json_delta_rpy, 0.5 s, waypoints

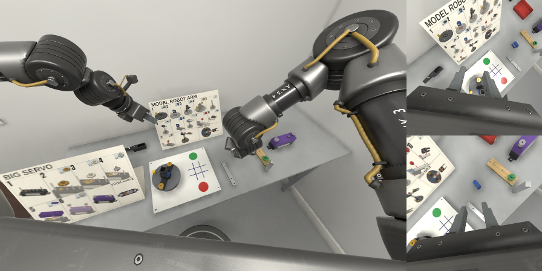R 484 -114 225, 49 -9 -86, -18 -98 0, 34. L 508 257 355, 43 -25 -87, -50 -87 0, 40. Base. Head 5 50. Camera 127 8 727, 64 6 -77, 9 -100 0

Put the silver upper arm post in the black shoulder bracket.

{"right": {"position": {"x": 0.8, "y": -58.0, "z": -19.1}, "rotation": {"roll": 0.5, "pitch": 0.0, "yaw": -4.9}, "grip": 0.35}, "left": {"position": {"x": 53.1, "y": 0.2, "z": 22.0}}}
